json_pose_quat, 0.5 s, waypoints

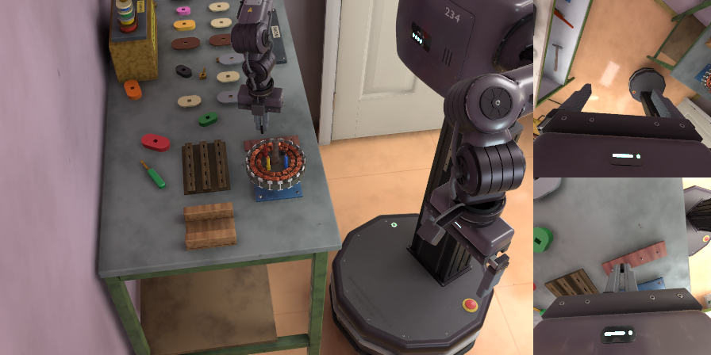R 350 -335 65, 0 0 -100, -74 67 0, 7. L 460 407 468, 0 0 -100, 0 -100 0, 110. Base. Camera 952 705 1269, -33 -56 -76, -85 53 -3
{"right": {"position": [0.350, -0.335, 0.065], "rotation": [0.001, 0.406, -0.914, 0.000], "gripper": 0.007}, "left": {"position": [0.460, 0.407, 0.468], "rotation": [0.000, 1.000, 0.000, -0.001], "gripper": 0.110}, "base": [0.000, 0.000, 0.000]}

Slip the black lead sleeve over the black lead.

{"right": {"position": [0.356, -0.291, 0.155], "gripper": 0.004}, "left": {"position": [0.459, 0.407, 0.469]}, "base": [-0.001, -0.001, -0.001]}
